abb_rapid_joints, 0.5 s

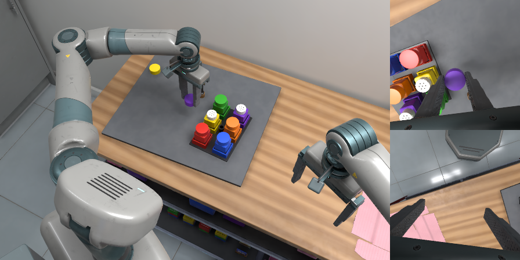R joints 113 32 -90 112 -68 94 -99, 510 -115 1098, 0 0 -100, 0 100 0, 128. L joints 87 70 -85 112 90 -93 55, 522 432 928, 0 0 -100, -23 97 0, 43. Torso joints 662. Base. Camera 68 -253 1958, 31 46 -83, 81 -59 -2
T_ROB_R: MoveAbsJ [112.6,32.4,-90.0,112.1,-67.8,94.0,-99.4], vmax, fine, tool0;
T_ROB_R: g_MoveTo 128.0;
T_ROB_L: MoveAbsJ [87.4,70.0,-84.8,112.1,90.0,-93.0,55.3], vmax, fine, tool0;
T_ROB_L: g_MoveTo 43.2;
Set_torso [661.7];
Set_base [0.0,0.0,0.0];

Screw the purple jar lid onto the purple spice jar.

T_ROB_R: MoveAbsJ [112.7,32.4,-90.0,112.2,-67.8,94.0,-99.4], vmax, fine, tool0;
T_ROB_L: MoveAbsJ [88.8,53.0,-85.6,98.4,89.7,-93.1,124.0], vmax, fine, tool0;
T_ROB_L: g_MoveTo 38.4;
